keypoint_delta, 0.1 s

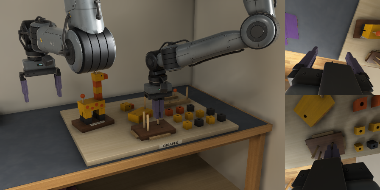R 49 445 1062, 0 100 -1, 93 0 37, 7. L -336 322 954, 0 100 0, 90 0 44, 94. Base. Camera 522, -1 33 95, 100 2 0

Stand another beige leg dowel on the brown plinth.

R501504499507500502492500503 L500500500 B500500500
